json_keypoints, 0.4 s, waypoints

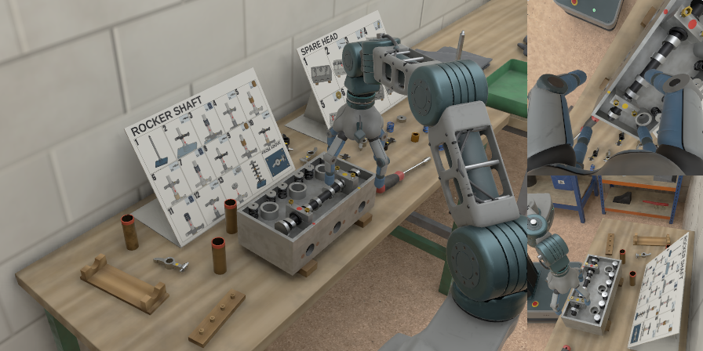R 370 -494 168, -1 1 -100, 91 -42 -1, 130, tips 0 -74 158, 76 0 158, 0 75 158, -76 0 158. Base. Camera 34 570 908, 39 -72 -57, -89 -46 -1
{"arm": {"points": [370.6, -495.5, 288.0, 301.7, -462.8, 168.7, 437.9, -526.0, 167.3], "thumb": [0.0, -74.3, 157.6], "index": [76.0, 0.0, 157.6], "middle": [0.0, 74.9, 157.6], "ring": [-76.2, 0.0, 157.8]}, "base": [0.0, 0.0, 0.000]}

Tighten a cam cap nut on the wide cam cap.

{"arm": {"points": [371.0, -495.4, 289.8, 311.7, -492.8, 170.0, 429.3, -497.9, 169.5], "thumb": [0.0, -56.6, 157.8], "index": [58.9, 0.0, 157.7], "middle": [0.0, 57.4, 157.8], "ring": [-58.9, 0.0, 157.9]}}
